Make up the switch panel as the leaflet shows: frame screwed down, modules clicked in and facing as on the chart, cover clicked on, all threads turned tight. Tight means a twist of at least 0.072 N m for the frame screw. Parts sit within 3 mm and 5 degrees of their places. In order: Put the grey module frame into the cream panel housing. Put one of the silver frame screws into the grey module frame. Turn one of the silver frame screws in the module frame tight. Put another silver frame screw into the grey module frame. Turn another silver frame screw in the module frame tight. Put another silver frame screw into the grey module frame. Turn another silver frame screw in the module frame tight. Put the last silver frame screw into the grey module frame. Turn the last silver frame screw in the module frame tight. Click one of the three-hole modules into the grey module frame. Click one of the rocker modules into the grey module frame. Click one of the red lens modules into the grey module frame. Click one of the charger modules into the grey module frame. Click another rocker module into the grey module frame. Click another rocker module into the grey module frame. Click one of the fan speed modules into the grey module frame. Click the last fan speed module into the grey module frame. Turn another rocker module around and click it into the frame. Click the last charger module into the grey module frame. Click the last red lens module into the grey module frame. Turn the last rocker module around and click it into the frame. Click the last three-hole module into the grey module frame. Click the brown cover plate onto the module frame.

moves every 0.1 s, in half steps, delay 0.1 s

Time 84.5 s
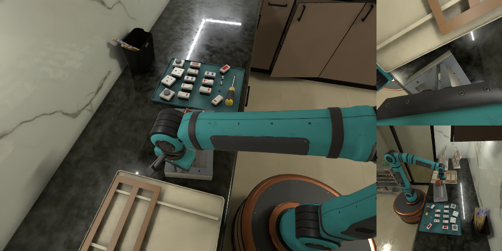C555 R485661314499600500423499564008

R503496500499644499500
R503496499498634499500
R503496499498594499500
hold
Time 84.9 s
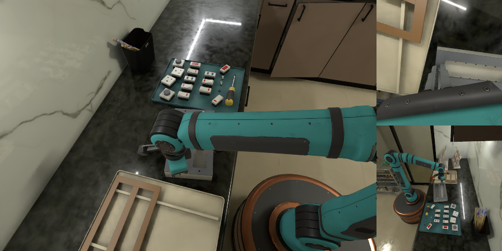C555 R485661315500600500491499600008

hold
R502496500500504500500
hold
hold
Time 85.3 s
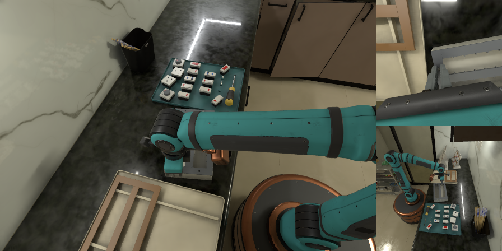C555 R485661315500600500504500600008

R502496500500500500510
hold
hold
hold
